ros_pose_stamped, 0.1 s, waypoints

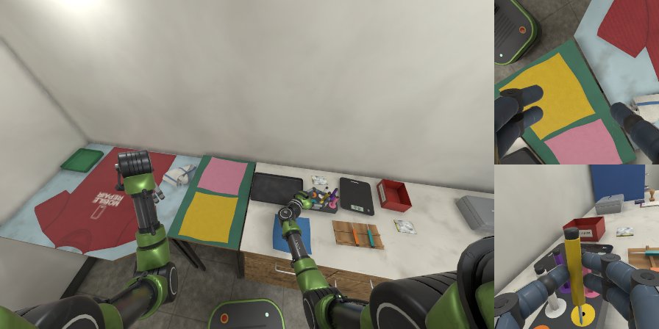R 551 -408 990, 16 -98 -13, -98 -15 -12, 10, tips 0 -15 145, 12 13 146, -12 13 146. L 528 333 1150, -1 0 -100, 75 66 0, 66, tips 0 42 145, 12 -41 146, -12 -41 146. Base. Camera 112 -5 1771, 65 -4 -76, -7 -100 0
right_pose: {position: {x: 0.5510, y: -0.4079, z: 0.9905}, orientation: {x: 0.544, y: -0.519, z: 0.528, w: 0.395}}
right_gripper: {position: 0.0104}
right_thumb: {thumb_x: 0.0000, thumb_y: -0.0147, thumb_z: 0.1448}
right_index: {index_x: 0.0115, index_y: 0.0129, index_z: 0.1463}
right_middle: {middle_x: -0.0115, middle_y: 0.0129, middle_z: 0.1463}
left_pose: {position: {x: 0.5282, y: 0.3327, z: 1.1499}, orientation: {x: -0.413, y: -0.911, z: 0.001, w: 0.004}}
left_gripper: {position: 0.0657}
left_thumb: {thumb_x: 0.0000, thumb_y: 0.0421, thumb_z: 0.1451}
left_index: {index_x: 0.0115, index_y: -0.0407, index_z: 0.1465}
left_middle: {middle_x: -0.0115, middle_y: -0.0407, middle_z: 0.1465}
base: {forward: 0.0000, left: 0.0000, turn_left: 0.000}

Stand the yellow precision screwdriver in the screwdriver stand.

right_pose: {position: {x: 0.5609, y: -0.4242, z: 0.9864}, orientation: {x: 0.576, y: -0.450, z: 0.545, w: 0.411}}
right_gripper: {position: 0.0000}
right_thumb: {thumb_x: 0.0000, thumb_y: -0.0068, thumb_z: 0.1419}
right_index: {index_x: 0.0115, index_y: 0.0070, index_z: 0.1443}
right_middle: {middle_x: -0.0115, middle_y: 0.0081, middle_z: 0.1450}
left_pose: {position: {x: 0.5282, y: 0.3329, z: 1.1498}, orientation: {x: -0.413, y: -0.911, z: 0.001, w: 0.004}}
left_gripper: {position: 0.0659}
left_thumb: {thumb_x: 0.0000, thumb_y: 0.0423, thumb_z: 0.1451}
left_index: {index_x: 0.0115, index_y: -0.0411, index_z: 0.1465}
left_middle: {middle_x: -0.0115, middle_y: -0.0411, middle_z: 0.1465}
base: {forward: 0.0001, left: 0.0001, turn_left: 0.000}
